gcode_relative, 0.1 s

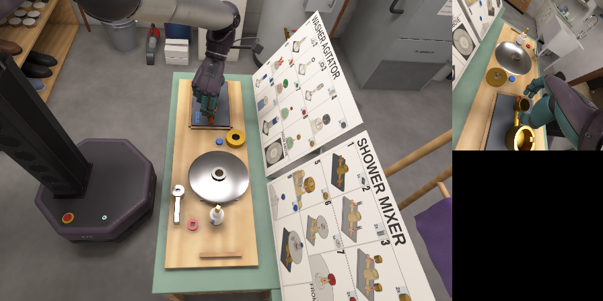R 538 -43 82, 1 0 -100, -35 -94 0, 41, tips 15 19 124, 24 74 125, 6 75 125, -10 39 65, -21 38 58. Base. Camera 506 -571 668, 10 53 -84, 100 -4 9

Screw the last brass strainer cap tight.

G91 G1 X0.5 Y0.0 Z-0.2 A-0.1 B0.0 C11.0 S40.7
M100 (ring) 0.0 0.1 1.0
